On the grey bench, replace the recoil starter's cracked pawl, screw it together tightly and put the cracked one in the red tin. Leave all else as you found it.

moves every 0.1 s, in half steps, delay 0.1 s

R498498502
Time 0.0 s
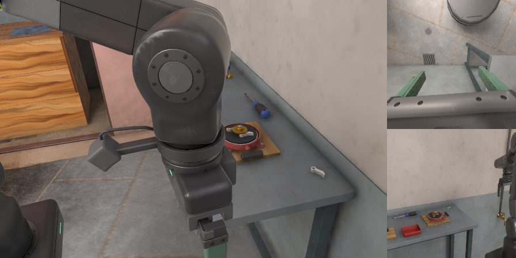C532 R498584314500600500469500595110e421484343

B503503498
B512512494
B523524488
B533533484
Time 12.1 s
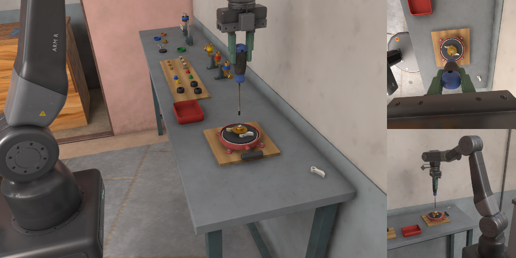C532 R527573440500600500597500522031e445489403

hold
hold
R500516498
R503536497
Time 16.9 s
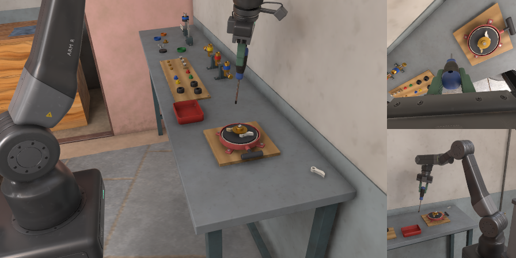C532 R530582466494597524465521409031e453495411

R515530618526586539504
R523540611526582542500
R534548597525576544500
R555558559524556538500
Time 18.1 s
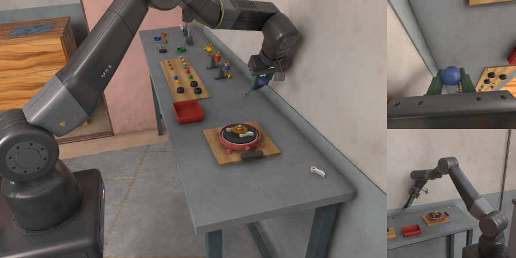C532 R550615489490588547402500479032e479522426

R505576456447500488500
R505572466451500489500
R504566474457498491500
R502548482469498491500
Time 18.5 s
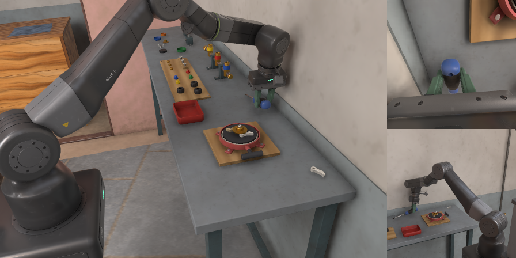C532 R552632480497599510402499479032e480532436

R501530488479500493516
R497512493488500497500
hold
R498498498
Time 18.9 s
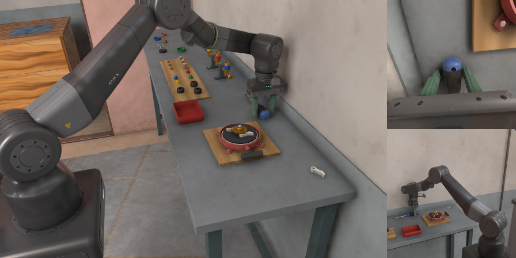C532 R552637479500600500402500478048e480535439

hold
hold
R498478498
R497452497
R483428494
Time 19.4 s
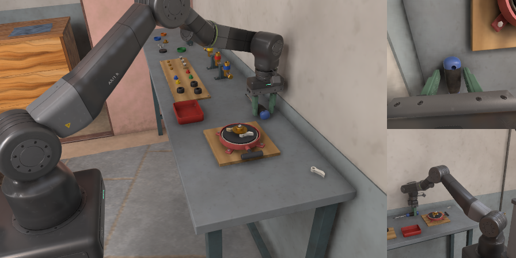C532 R552634479500600500402500478048e480535439

R466420486500506500472
R454434467500534500500
R448458448500564500500
R456480437500580500500
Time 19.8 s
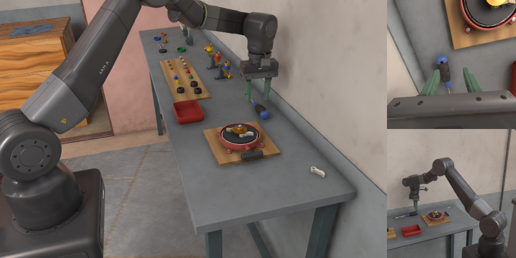C532 R544619474500600500400500497037e473522434

R465492435500586500500
R469498436500590500500
R469496438500590500500
R469494438500588502500
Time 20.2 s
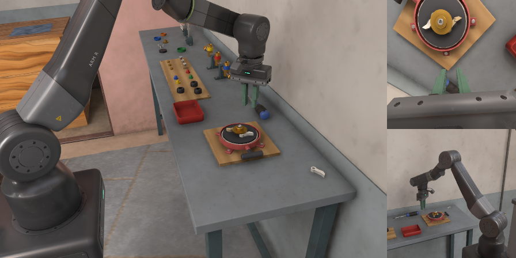C532 R536618459501600500425500566020e466509424

R471496436500588502500
R470498438500588500500
R470496440500584500500
R474496449500572500500
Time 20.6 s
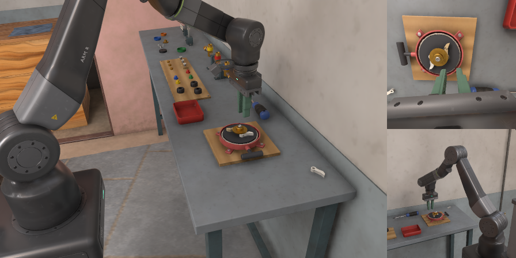C532 R529617445500600500482500598020e462502416

R482500461500556500500
R489506477500532500500
R496508491500512500500
R497506497
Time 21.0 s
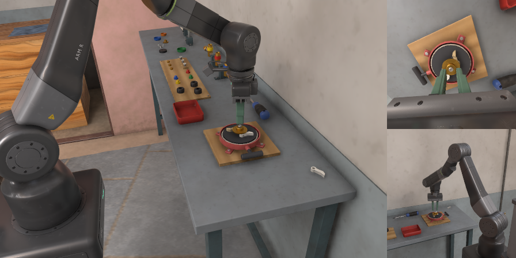C532 R527618440500600501510499600020e461500414

hold
hold
hold
R500508498500500500497
R501516496
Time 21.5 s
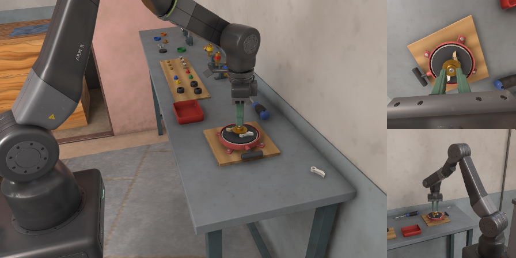C532 R527619440500600500510500600020e461501414

R500516498
R500510498
R498506498
hold
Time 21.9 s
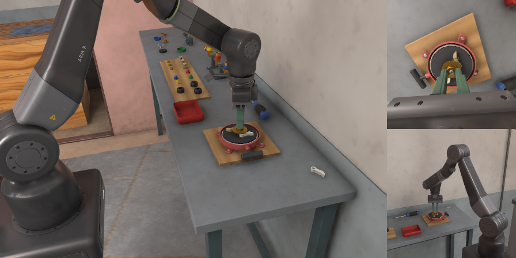C532 R527622440500600500510500600017e462502415

R498498500
R498498500500500500491
hold
R498498498
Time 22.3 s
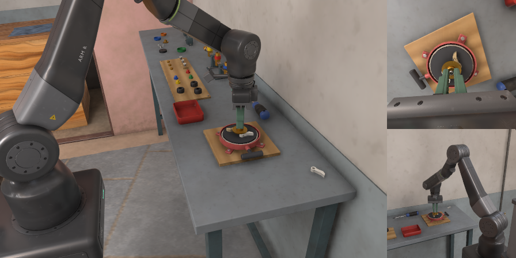C532 R527622440500600500510500600009e462502415

hold
R498498498500500500497
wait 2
R498498498500472500500
R498498498500438500500
R498498498500412500500
R498498498500396500500
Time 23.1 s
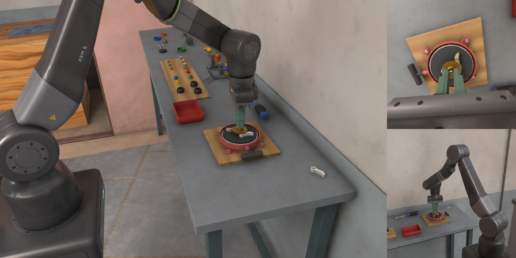C532 R527622440500600500487500599009e462502415

R498498498500388500500
R498498498500386500500
R498498498500386500500
R498498498500386500500
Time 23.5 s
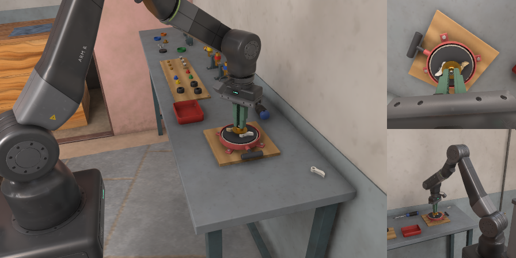C532 R527622440500600500418500557009e462502415

R498498498500386500500
R498498498500386500500
R498498498500386500500
R498498498500384500500
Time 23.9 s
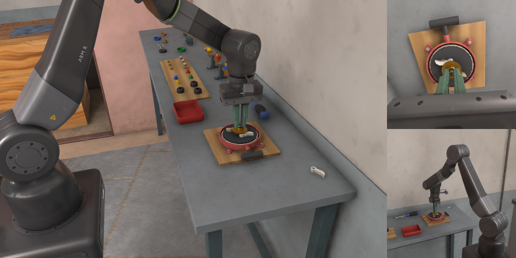C532 R527622440500600500404500473009e462502415

R498498498500384500500
R498498498500386500500
R498498498500386500500
R498498498500390500500
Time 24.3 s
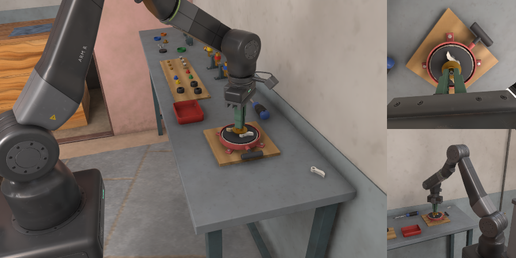C532 R527622440500600500470500405009e462502415

R498498498500406500500
R498498498500428500508
R498498498500460500500
R498498498500486500500
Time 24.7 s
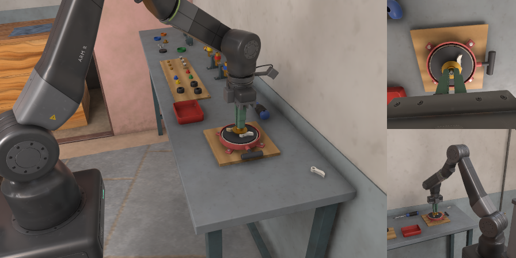C532 R527622440500600500529500404009e462502415

hold
hold
hold
R498498498500506500500
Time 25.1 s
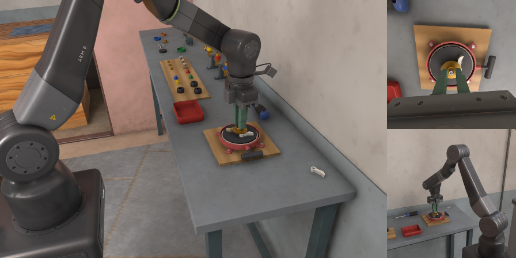C532 R527622440500600500535500406017e462502415

R498498498500530500500
R498498500500558500500
R498500500500586500500
R498500500500604500500
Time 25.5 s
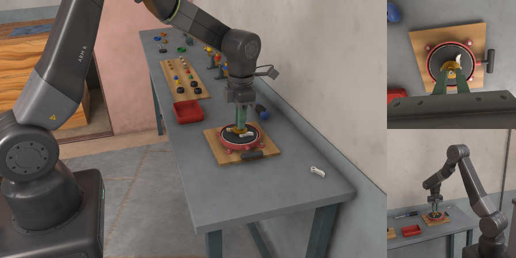C532 R527622440500600500504500400017e462502415

R498498498500612498500
R498498498500614498500
R498498498500614500500
R500498500500614500500
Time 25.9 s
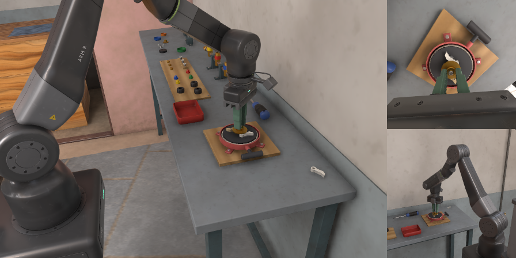C532 R527622440500600500427500431017e462502415

R498498500500614500500
R498500498500614500500
R498500498500614500500
R498498500500614500500
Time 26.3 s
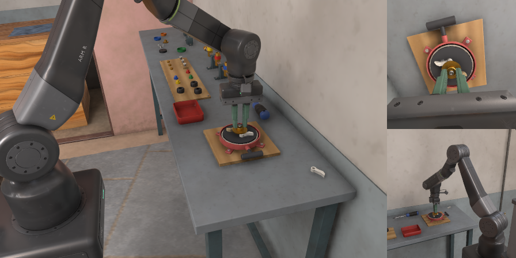C532 R527622440500600500401500512017e463502415

R498498500500614500500
R498498498500614500500
R498498498500616500500
R498498498500616500500
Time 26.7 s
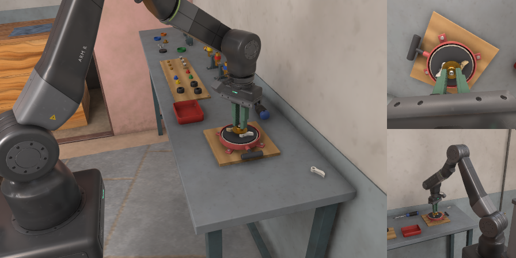C532 R527622440500600500437500578017e463502415

R498498500500614500500
R498500500500614500500
R498500498500614498500
R498498498500614498500
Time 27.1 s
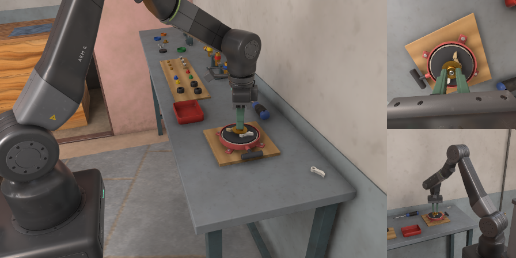C532 R527622440500600500520500598017e463502415

R498498500500614500500
R498498500500614500500
R498498498500614500500
R498498498500614500500
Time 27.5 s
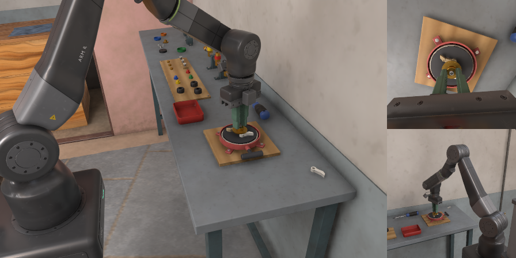C532 R527622440500600500593500537017e462502415

R500500498500614500500
R498500498500610498500
R498498500500594498500
R498498500500574500490
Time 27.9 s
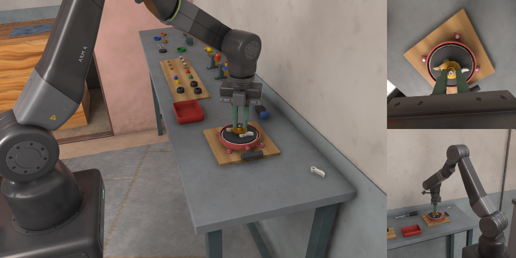C532 R527622440500600500593500463017e463502415

R498498498500542500500
R498498498
hold
hold
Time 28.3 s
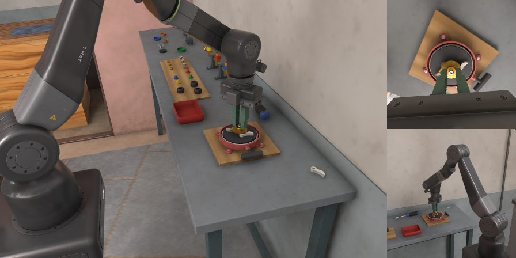C532 R527622440500600500575500434017e462502415

hold
hold
hold
R500500498500470500500
R500500498500438500500
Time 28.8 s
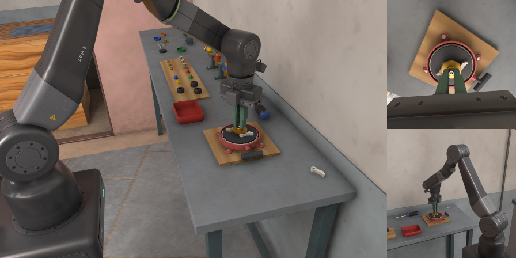C532 R527622440500600500577500436009e462502415

R498500498500414500500
R498500498500394500500
R498500500500386500500
R498500500502386500500
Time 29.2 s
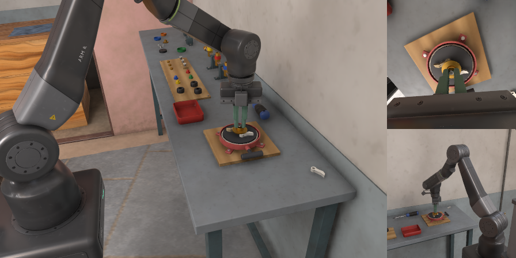C532 R527622440500600500600500502009e462502415

R498500500502386500500
R498500498500386500500
R498500498500386500500
R498500498500386500500
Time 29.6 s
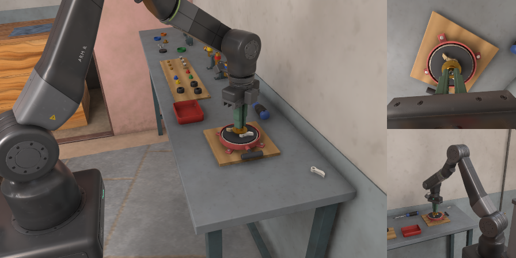C532 R527622440500600500554500584009e463502415

R498500498500386500500
R497500497500386500500
R497500497500386500500
R497500497500386500500
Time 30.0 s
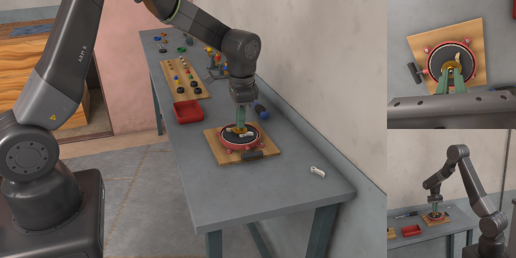C532 R527622440500600500480500598009e462502415

R497500497500386500500
R497500497500386500500
R497500497500386500500
R497500495500386500500
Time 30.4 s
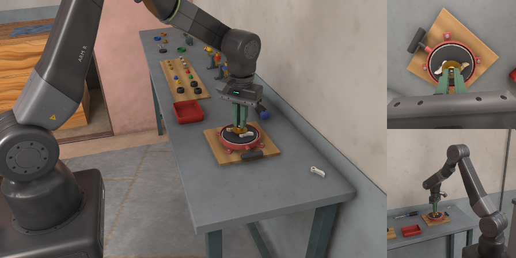C532 R527622440500600501407500538009e462502415

R499500496498384500500
R499500496498384500500
R499500496500386500500
R499500496500386500500
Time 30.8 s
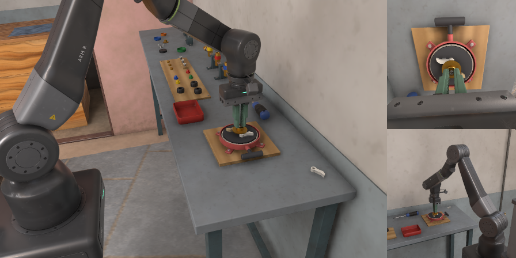C532 R527622440500600500407500462009e462502415

R499500496500386500500
R499500496500386500500
R499500496500386500500
R498500498500390498500
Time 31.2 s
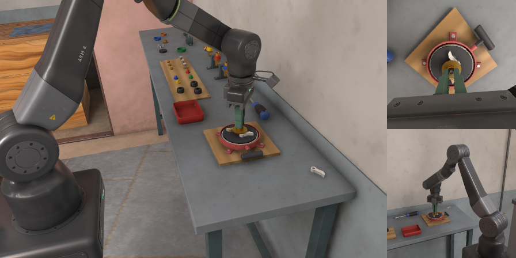C532 R527622440499600500470500405009e462502415

R500500498500406498500
R500500498500426500508
R500500498500458500500
hold
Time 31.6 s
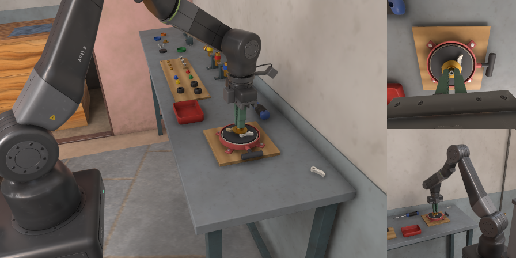C532 R527622440499600500533500406011e463502415

R498500498
R498498498500506500500
R498496498500530500500
R498498500500558498500
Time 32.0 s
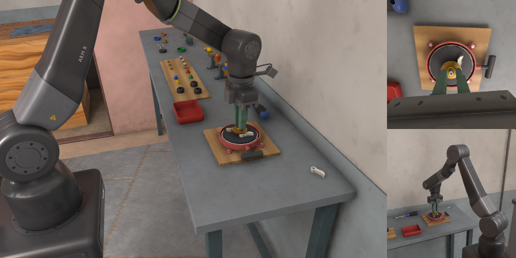C532 R527622440499600500531500405017e463502415

R498498500500586498500
R498498498500606500500
R498498498500612500500
R498500500500614500500
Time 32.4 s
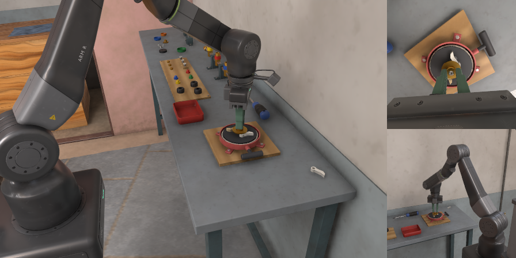C532 R527622440500600500463500407017e462502415

R498498500500614500500
R498498498500614500500
R498498498500614500500
R498500498500614500500
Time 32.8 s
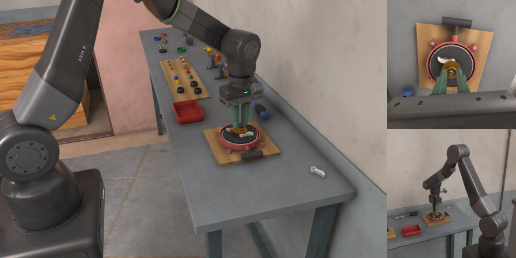C532 R527622440500600500405500469017e462502415

R498500500500614500500
R498498500500614500500
R498498500500614500500
R498498498500614500500
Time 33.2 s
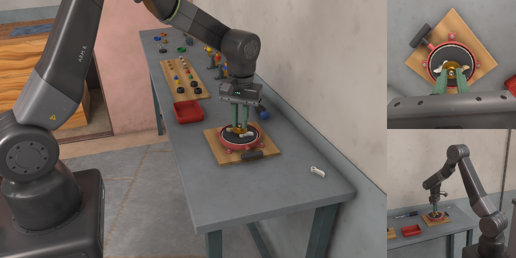C532 R527622440500600500422500562017e462502415

R498498498500614500500
R498498498500614500500
R498498498500614500500
R498500500500616500500
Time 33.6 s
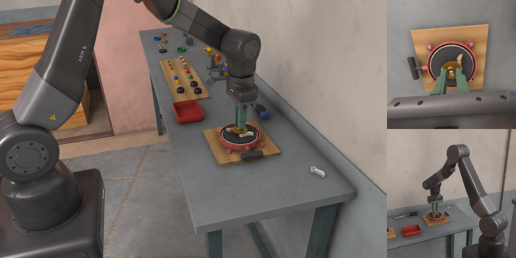C532 R527622440500600500487500599017e462502415

R498500500500616500500
R498498498500614498500
R500498498500614498500
R498498500500614500500
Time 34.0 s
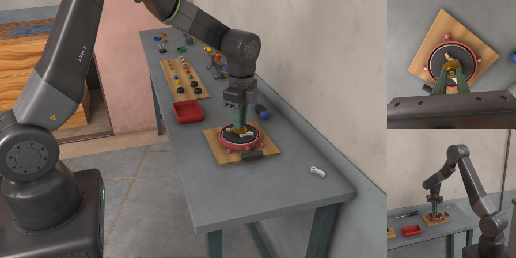C532 R527622440500600500568500573017e462502415

R498498500500614500500
R498498498500614500500
R498498498500614500500
R498500498500610498500
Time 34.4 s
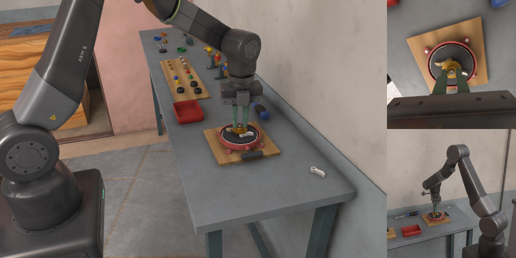C532 R527622440500600500600500494017e462502415

R498500500500594498500
R498498500500572500490
R498498498500540500500
R498498498500514500500
